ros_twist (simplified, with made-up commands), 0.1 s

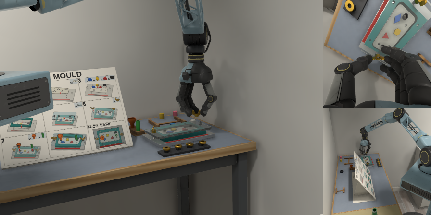R 864 -203 894, -1 0 -100, 17 99 0, 30, tips 0 -25 174, 30 19 176, 0 29 179, -30 20 176. Camera -428 -617 1198, 90 39 -21, 39 -92 -5

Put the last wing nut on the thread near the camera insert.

twist: {linear: {x: 0.016, y: -0.008, z: -0.029}, angular: {x: 0.04, y: 0.00, z: -0.05}}
gripper: {position: 0.016}
thumb: {thumb_x: 0.000, thumb_y: 0.000, thumb_z: 0.000}
index: {index_x: 0.000, index_y: 0.000, index_z: 0.000}
middle: {middle_x: 0.000, middle_y: 0.000, middle_z: 0.000}
ring: {ring_x: 0.000, ring_y: 0.000, ring_z: 0.000}
